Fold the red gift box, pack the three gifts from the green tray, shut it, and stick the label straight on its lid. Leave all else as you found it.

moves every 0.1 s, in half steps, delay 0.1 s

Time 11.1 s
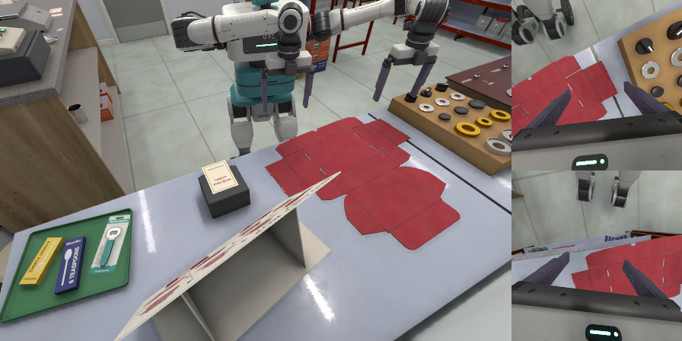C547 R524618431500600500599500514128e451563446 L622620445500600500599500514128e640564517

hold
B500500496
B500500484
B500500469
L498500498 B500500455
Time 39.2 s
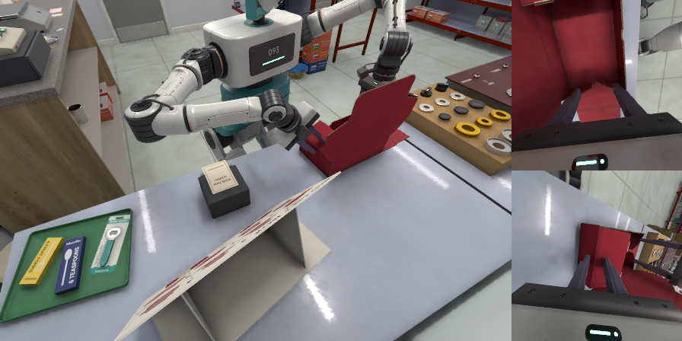C547 R549636400557576531566435537033e436587372 L597636429500600500452500588077e613552500

R500542498493500516500e530496494
R502532500488498529500e560474491
R502528500482498535500e578466492
R502528500480500537500e582466495
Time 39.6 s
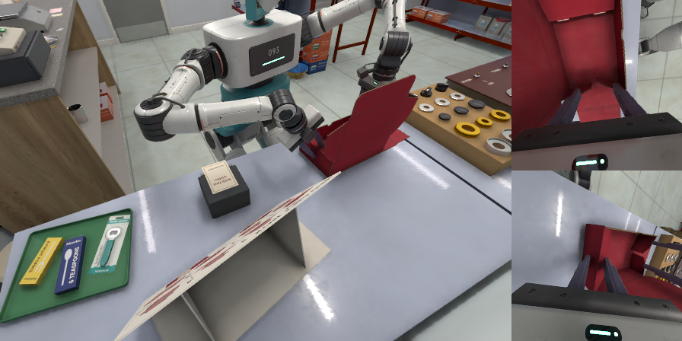C547 R550641400547584526574446541033e442585370 L597636429500600500452500588077e613552500

R500524498480502535500e584466501
R500522498482500535500e585466507
R500520498482500535500
R500516496482500535500
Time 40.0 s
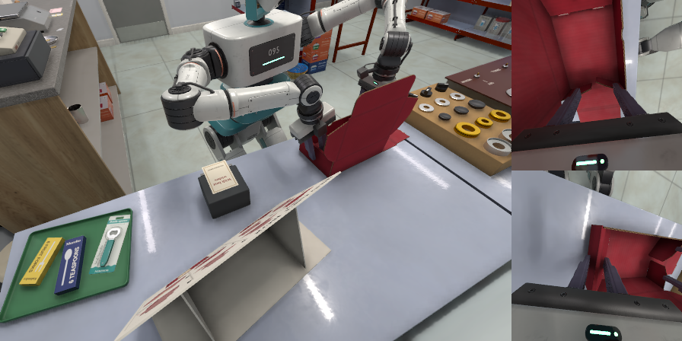C547 R550645401521597512585476547032e464576371 L597636429500600500452500588077e613552500

R498516496482500533500
R496514494482500531490
R489510491485500525468
R483506489491500517500
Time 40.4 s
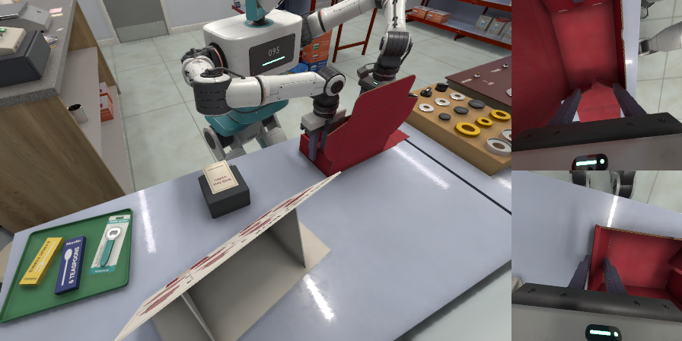C547 R550647400501600500587499549032e477572375 L597636429500600500452500588077e613552500

R487502491496500508500
hold
hold
hold
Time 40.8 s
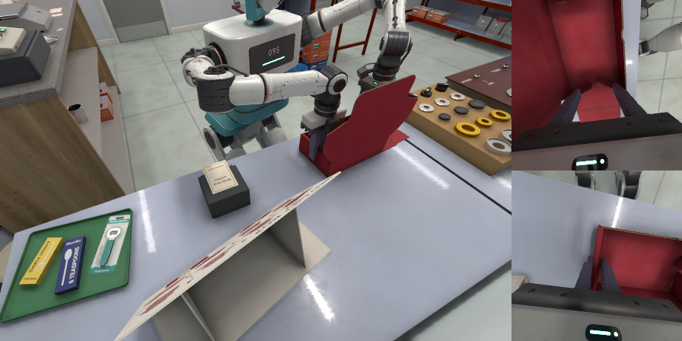C547 R548646399499600499588501548016e479572376 L596636428500600500452500588077e613552500

hold
L504532506
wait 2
R500512498496500506504
R500518498
R500524498
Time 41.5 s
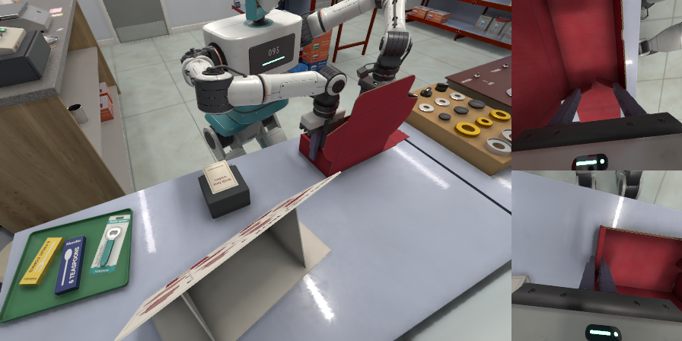C547 R547646399498600499588502548009e478572376 L596636428500600500452500588077e613552500

R500530498
R502536498
R500540498498500506504
R500536498498500508500
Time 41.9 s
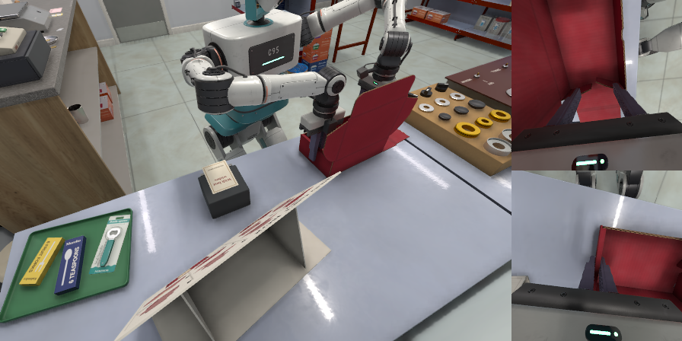C547 R547647399499600498588502548010e478572376 L596636428500600500452500588077e613552500

hold
hold
hold
R500518500502500502500 L513502513502508500500
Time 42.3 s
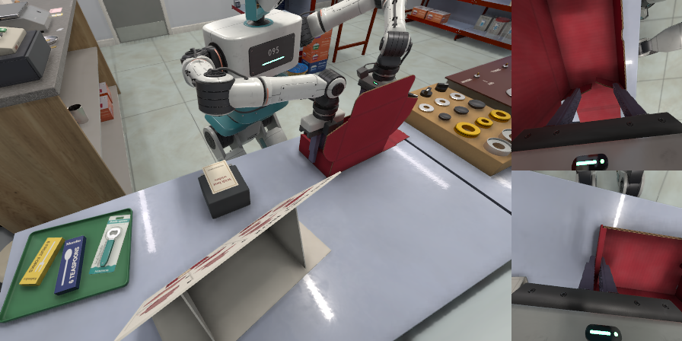C547 R547649399498600498588503548010e479573376 L596636428500600500452500588077e613552500

R500512500504500498500 L521474521502516500460
R498512500504500498500 L525460517498524500460
L525464513498532498460
L533480514500536498460
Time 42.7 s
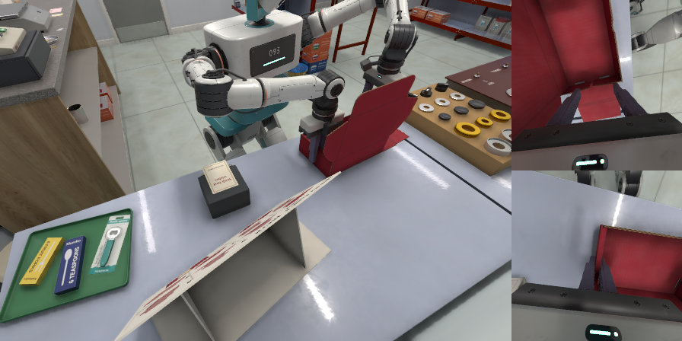C547 R548649399500600499588500548009e477573375 L600631432499600500462499593077e614552504

L539492516500536500460
L539500516500534502462e511510521
L541504516500534500500e509508520
L541506516500536498500
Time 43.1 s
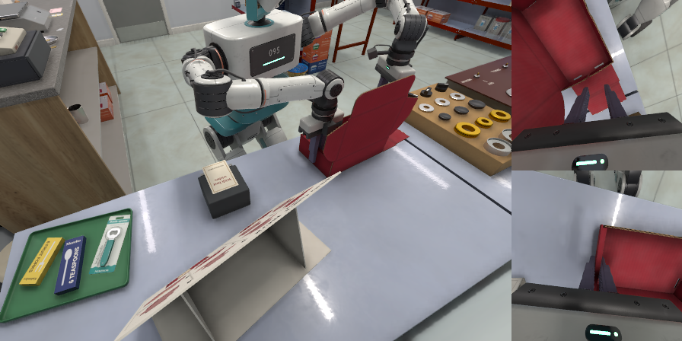C547 R548649399500600499588500548009e477573375 L608628435499600500489500599026e616554510

L541508516500536500500
L539508514502534500500
L541508514502534500500
L539508514500536500500
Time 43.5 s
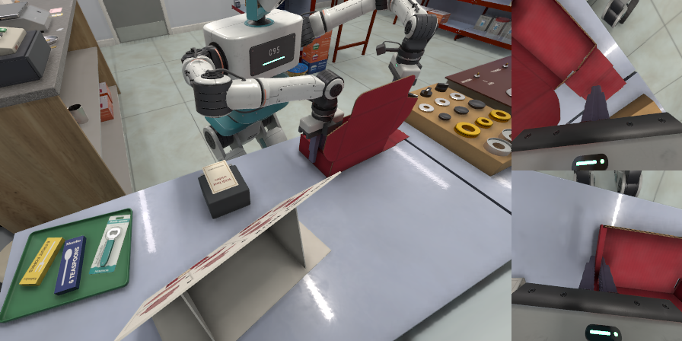C547 R548649399500600499588500548009e477573375 L616629439500600500516500599000e618557514

L541508516500536500500
L541510516500534498500
L539510514500534498500
L539514512500536500500e503508510
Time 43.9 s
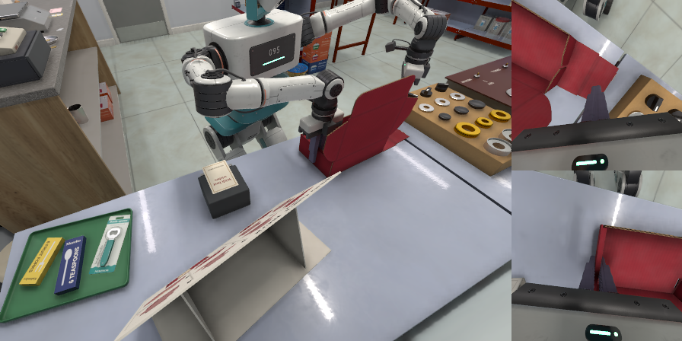C547 R548649399501600499588500548009e477573375 L625631443500600500542500591000e620561517

L537520512500536500500
L533526508500536500500
L528532506500536500500
L524536503500534498500
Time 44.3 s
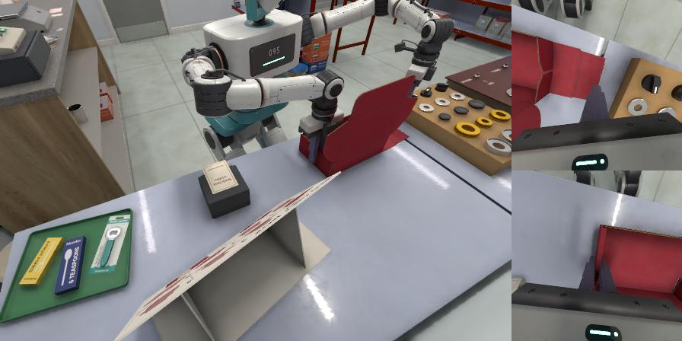C547 R548649399501600499588500548009e477573375 L633635445500600500565501576000e621564519

L518540501500534498500
L514542499500536500500
L514542499500532500500
L508546498500520500500
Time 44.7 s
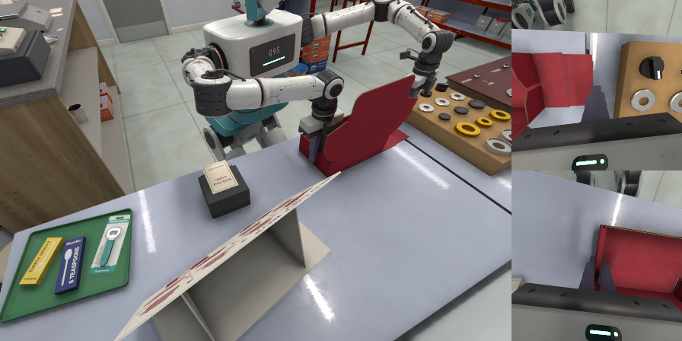C547 R548649399501600499588500548009e477573375 L638645446500600500585500553000e623570519

L502548498e502508494
L500538498e502506494
L498522498
L492510496
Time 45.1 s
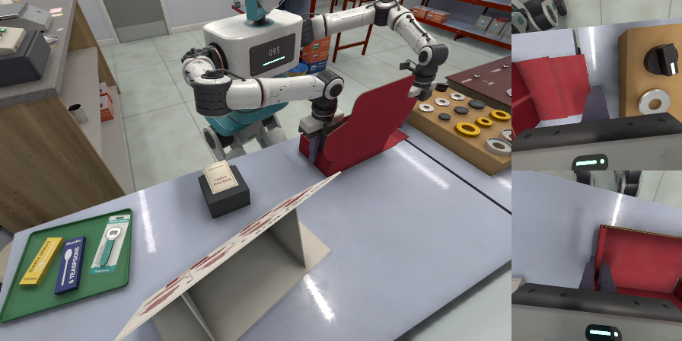C547 R548649399501600499588500548009e477573375 L638653446500600500588500548000e623571518

L485502491
L487496491
L492490494498500504500
L492482494493500514500
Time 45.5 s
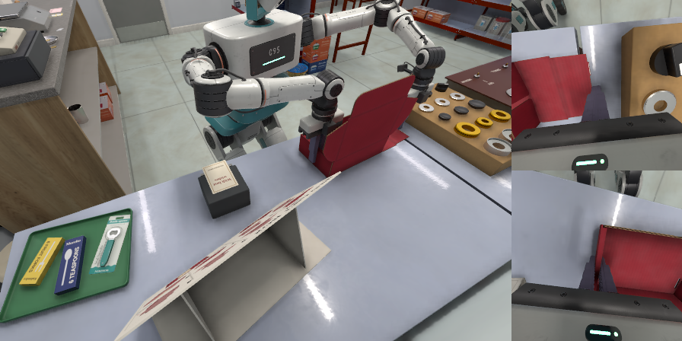C547 R547649399500600499588500548009e477573375 L637653445501600500588499548000e623571517

L492478494485500527500
L492478494482500533500
L492478494482500535500
L492478492482500533500
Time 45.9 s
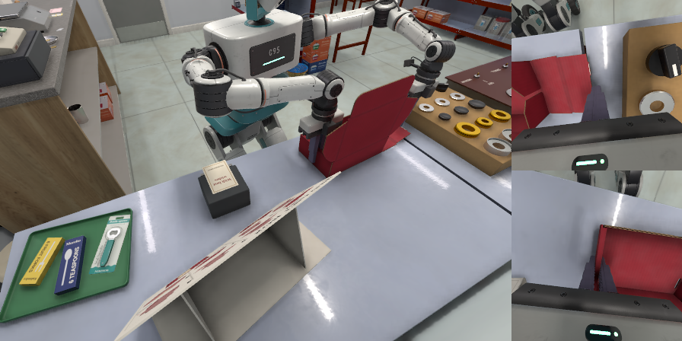C547 R547649399500600499588500548009e477573375 L637649445485598492586518548000e624574521

L490480493482500533500
L488482493482500533500
L485486491482500533500e502520502
L479492487482500533500e502520498
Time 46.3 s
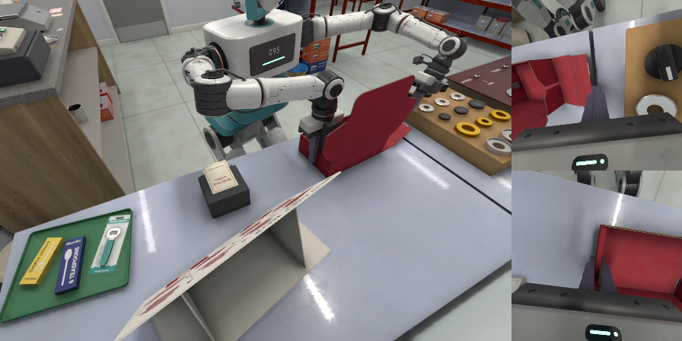C547 R547649399500600499588500548009e477573375 L635645444461590479579544543000e625579523

L475496485482500531500e504526496
L483498489489500521500e500516498
hold
hold
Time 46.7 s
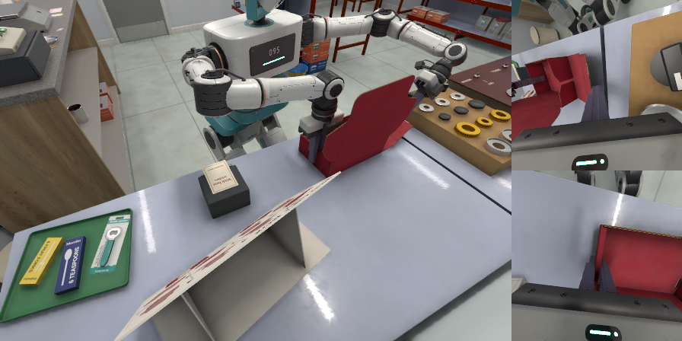C547 R547649399500600499588500548009e477573375 L632644442444577469567564537000e625583523

hold
L483506491
L467508484500500500532
L463488484
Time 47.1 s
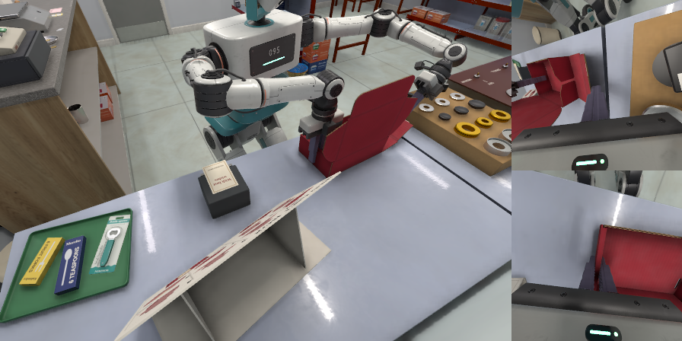C547 R547649399500600499588500548009e477573375 L630644441444577469567564537000e625583523

L465464486
L463456486
L457462484
L453470483
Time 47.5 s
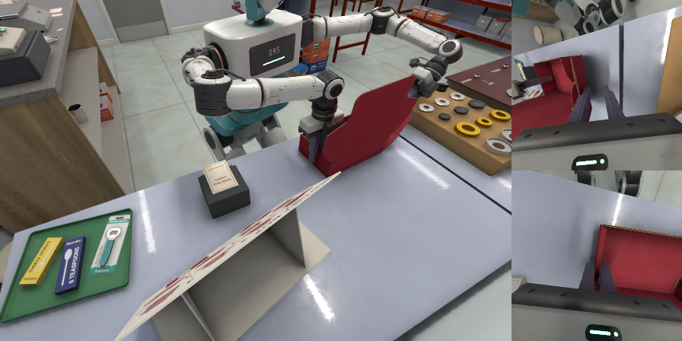C547 R547649399500600499588500548009e477573375 L622638438444577469567564537032e625581525

L451474481e498486502
L449480479e498484498
L447488477e500490492
L449496475e499494490
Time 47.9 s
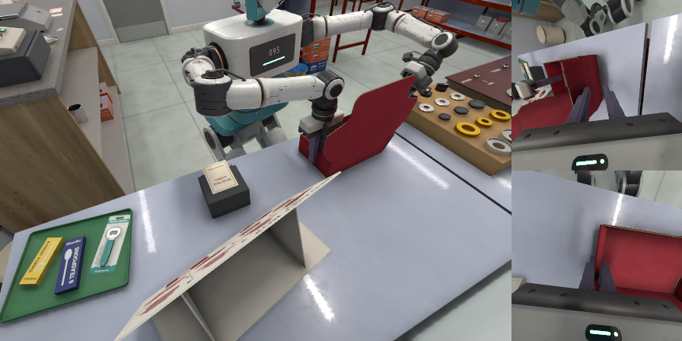C547 R547649399500600499587500548009e477573375 L611632434444577469567564537032e625578526

L451502475e499494488
L463508478
L475512485
R502510502 L483520489
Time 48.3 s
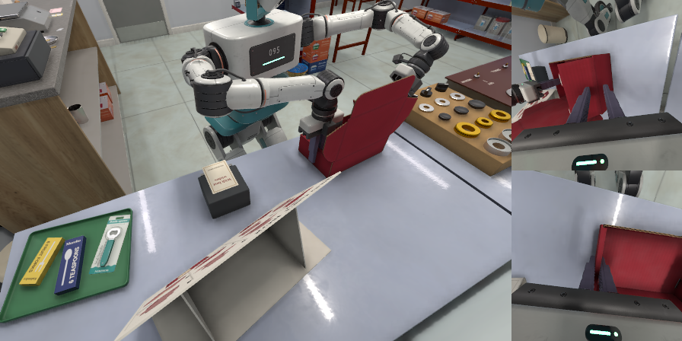C547 R547649399500600499587500548009e477573375 L601632429444577469567564537031e625577523

L488530493
L492536494
L498540498502500498500
L500538500509500485500
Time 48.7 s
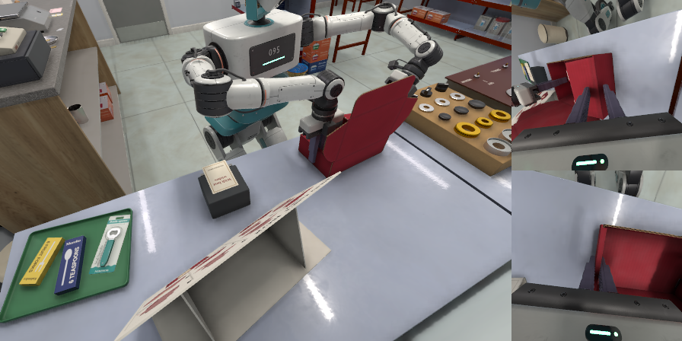C547 R547649399500600499587501548009e477573375 L598637427444576469567564537032e625579522

L500532498517500473500
L498528498518500467500e492462464
L500528500520500467500
L500526500520500467500
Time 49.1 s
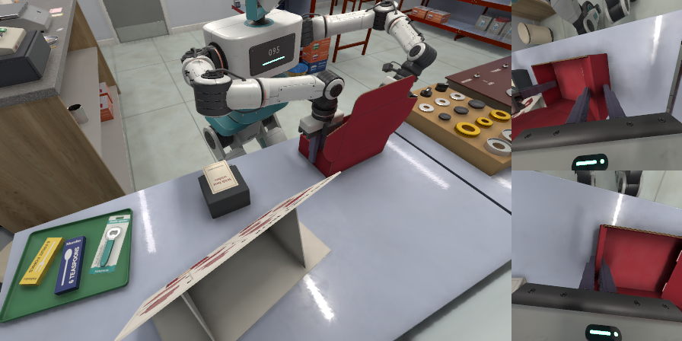C547 R547649399500600499588500548009e477573375 L598641427456587475576550542033e624574518

L500522500518500467500
L502520500518500467500
L502520500520500467500
L502518500518500467500
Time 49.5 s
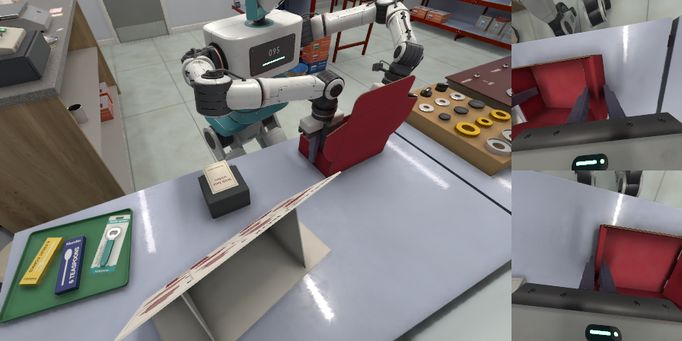C547 R547649399500600499588501548009e477573375 L597645427483598490586520548033e619564504

L506516502516500469467e471466446
L514512505513500477500
L521506509509500485500
L516502507
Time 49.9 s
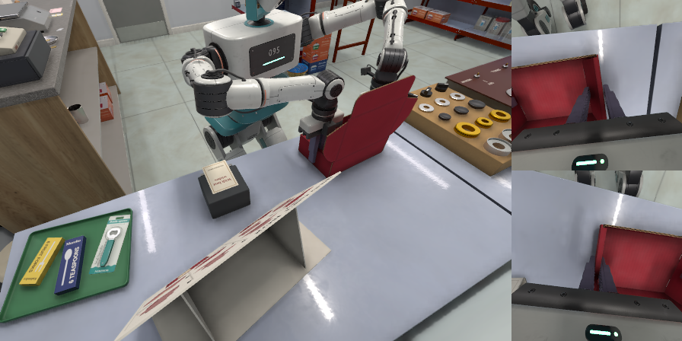C547 R547649399500600499588500548009e477573375 L598647427501600501587498548032e615559497

hold
hold
hold
L506506502
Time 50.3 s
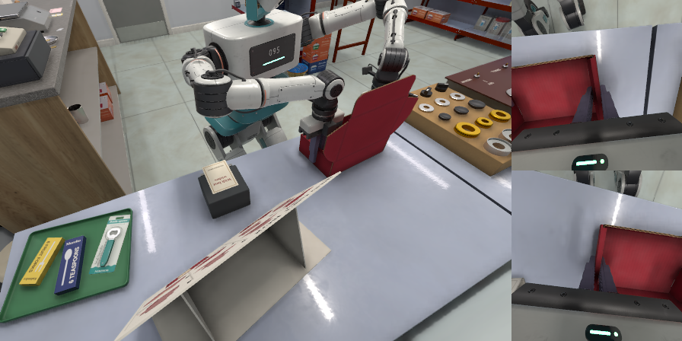C547 R548649399500600500588500548009e477573375 L599646428501600501587499548017e616559498

hold
hold
hold
hold
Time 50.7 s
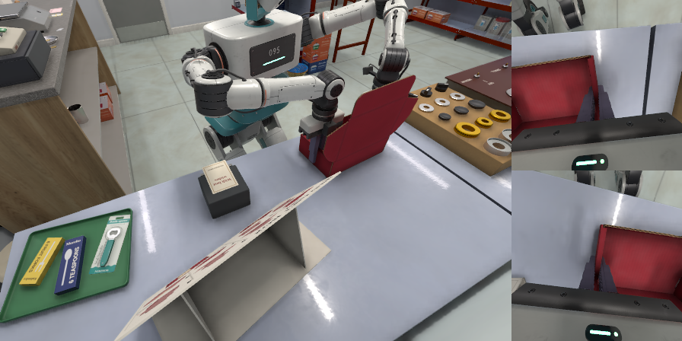C547 R548649399500600499588500548009e477573375 L600647428502600501587498549009e616559498

L500510498504500494497
L500516498
L500522498
L500528500504500494504
L500534500
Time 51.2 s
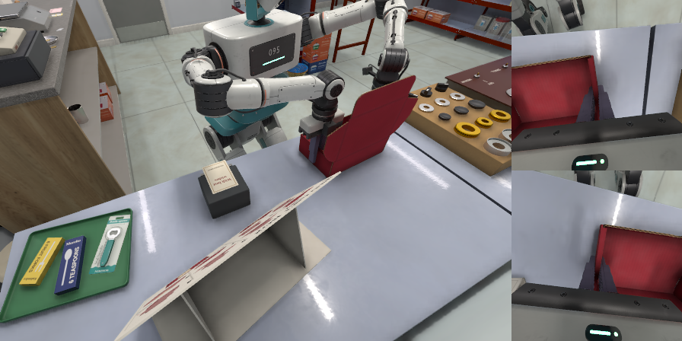C547 R548649399500600499588500548009e477573375 L600647428502600501587497549009e616560498

L500538500504500496504
L500536500
R500510502500500500523 L498528500506500496521
R500504502 L498518500
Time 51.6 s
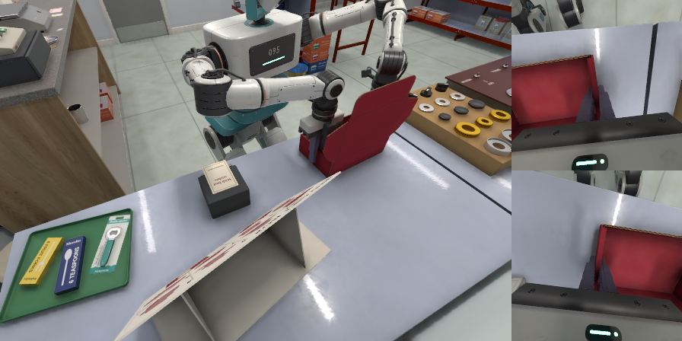C547 R548649399500600499588500548009e477573375 L600650428503600501587497548021e616561496

R500500502 L502492498
R500496502
hold
hold
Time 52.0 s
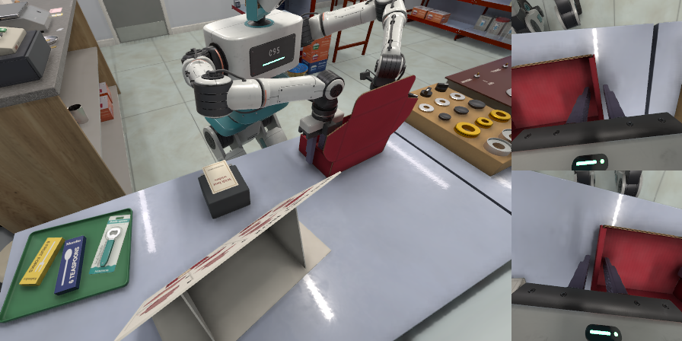C547 R547649399500600499588500548032e477573375 L600650428505600503587495548031e615561495

hold
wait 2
R500470498 L500468500498500504500
R500440498 L500434500496500506500e497474522
R500428500 L500420500496500506500
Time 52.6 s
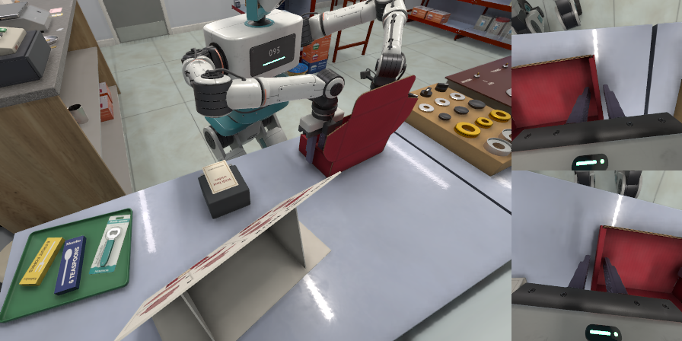C547 R547646399500600500588500548032e476572375 L600648428504600502587496548031e615560497

R498436498 L500428500496500504500
R490454493 L512450505498500504500
R479476487 L523476511
R479502489 L519502511
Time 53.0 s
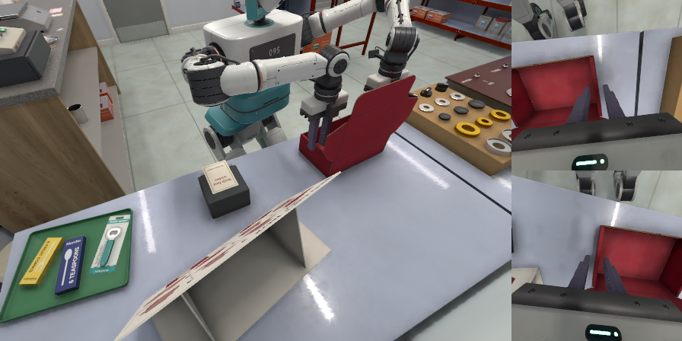C547 R546632398500600499588500548032e474566376 L601632428500600500588500548031e615555502

R488520493e486504495 L512520505
R494532496e496508496 L506532504
R500532500e504512498 L502532502
R498528500e504512498 L500528502
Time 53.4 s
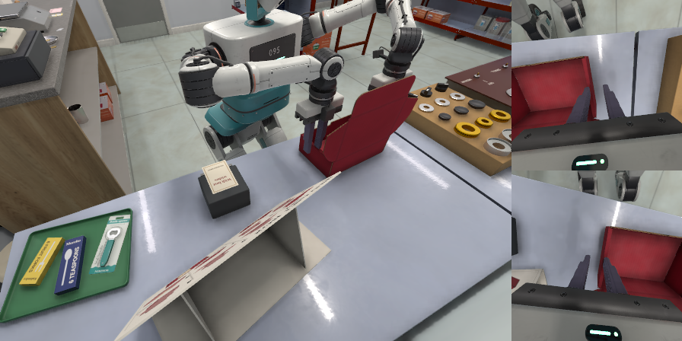C547 R544634396501600500588499548032e471566375 L604634430499600499588501548031e616556504

R498528500e502510498
hold
hold
hold
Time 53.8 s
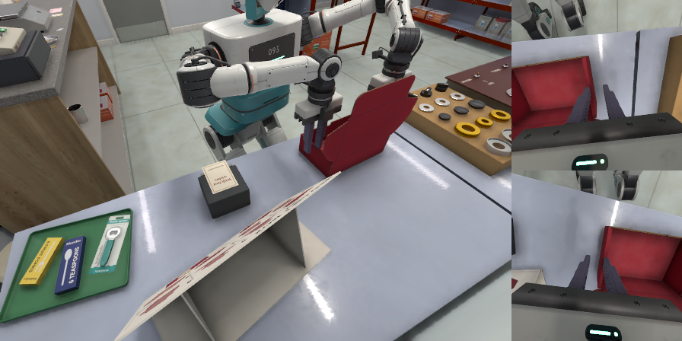C547 R544635396503600500588498548032e470567375 L604635430499600498588502548031e617557504

R483480491500500506500 L503492510504500498500
R463438482 L503460522e493478520
R430438466498508502500 L505450556e501478556
R397472454498516500527 L505466594e511492592
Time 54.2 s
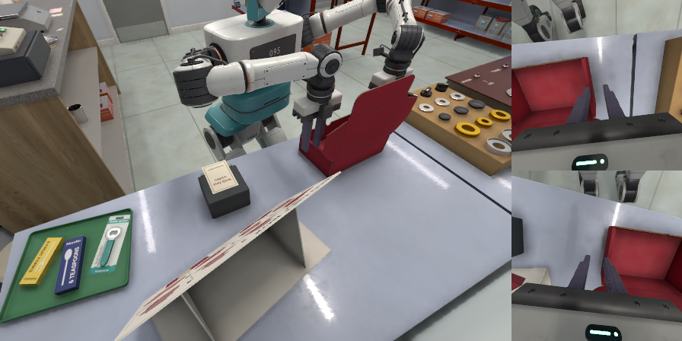C547 R540629394500600500588500548032e467565375 L604631432499600500587501548031e616555506

R391496446498530500500 L510490608e514510607
R395502446496546500500 L510498612e510524610
R399504450496556498500 L508500614e506536610
R403504453496562498500 L508502614e498546610
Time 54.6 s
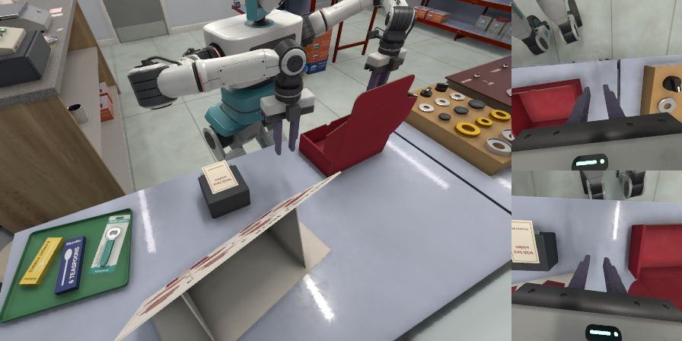C547 R517625383501600498596499527033e442566374 L606627454500600499587500548031e618557529

R405504453496564498500 L510502614
R405504453496564496500 L510502606
R405504453496564496500 L506502564
R405504453496564496500 L501500522
